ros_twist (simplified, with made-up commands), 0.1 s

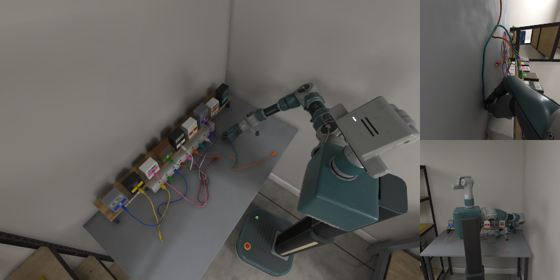R 524 -310 13, 71 -2 -71, 5 100 1, 0, tips 14 42 124, 17 51 125, 6 44 69, -10 40 61, -21 39 55. Base. Camera 291 403 1119, 23 -50 -83, -91 -42 0

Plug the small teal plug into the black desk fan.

twist: {linear: {x: -0.041, y: -0.014, z: 0.000}, angular: {x: 0.03, y: -0.01, z: 0.09}}
gripper: {position: 0.000}
thumb: {thumb_x: 0.000, thumb_y: 0.000, thumb_z: 0.000}
index: {index_x: 0.000, index_y: -0.012, index_z: -0.001}
middle: {middle_x: 0.000, middle_y: 0.000, middle_z: -0.010}
ring: {ring_x: 0.001, ring_y: -0.001, ring_z: -0.010}
little: {little_x: -0.006, little_y: 0.001, little_z: -0.015}
cmd_vel: {linear: {x: 0.000, y: 0.000}, angular: {z: 0.00}}
